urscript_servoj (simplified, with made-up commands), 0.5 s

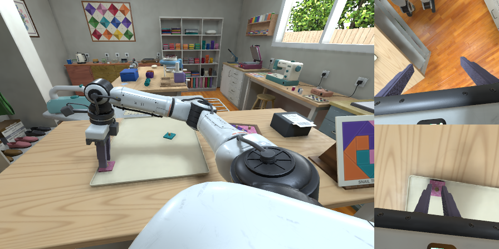R joints 72 58 -58 92 -99 95 0, 528 -343 37, 18 10 -98, 50 -86 0, 27. L joints 146 8 -139 44 151 -111 22, 492 182 362, 0 0 -100, 0 100 0, 128. Torso joints 401. Base. Head -68 30. Camera 104 -84 418, 32 -80 -50, -93 -37 0
right: servoj([1.2649, 1.0158, -1.0120, 1.6044, -1.7251, 1.6609, -0.0082])
right: rq_move(202)
left: servoj([2.5536, 0.1450, -2.4304, 0.7609, 2.6347, -1.9389, 0.3758])
left: rq_move(0)
set_torso([0.401])
set_base([0.000, 0.000, 0.0000])
set_head([-1.1866, 0.5232])

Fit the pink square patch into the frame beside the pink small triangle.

right: servoj([1.2480, 1.0194, -1.0162, 1.6054, -1.7313, 1.6413, -0.0120])
right: rq_move(236)
set_base([0.000, 0.000, -0.0003])
